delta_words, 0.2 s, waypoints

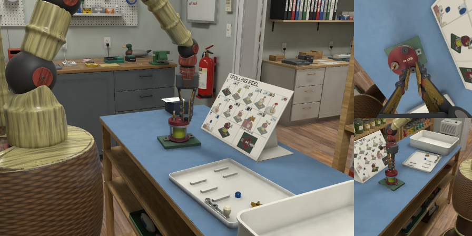R 45 421 1371, 0 100 0, 100 0 -1, 16. Camera 553, 1 30 95, 100 -2 0

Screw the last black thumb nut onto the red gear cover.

R down 1 near 1 cw 29 open 10
